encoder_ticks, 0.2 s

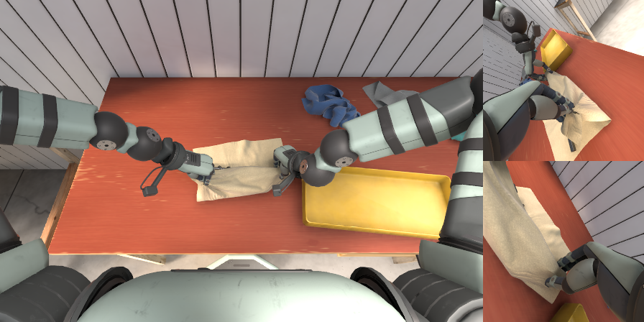R joints 111 29 39 130 29 44 -30, 415 -109 908, 1 1 -100, 94 35 1, 21, tips 16 15 106, 19 50 107, 3 47 108, -11 38 102. L joints 120 39 31 126 9 -5 -100, 365 101 940, 0 0 -100, -8 100 0, 0, tips 13 -41 104, 20 -46 107, 3 -40 106, -11 -38 102. Torso joints 801. Base. Head 0 62. Camera 119 0 1515, 47 0 -88, 0 -100 0
3306,2380,2490,3529,2376,2546,1708,21,16,15,106,19,50,107,3,47,108,-11,38,102,3410,2494,2405,3485,2156,1993,908,0,13,-41,104,20,-46,107,3,-40,106,-11,-38,102,801,0,0,2048,2049,2753

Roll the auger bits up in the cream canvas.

3291,2377,2487,3512,2362,2546,1696,6,19,67,80,14,17,90,4,28,97,-11,38,102,3410,2494,2405,3485,2156,1993,908,0,19,-78,78,15,-16,90,5,-26,98,-11,-38,102,801,0,0,2048,2050,2752
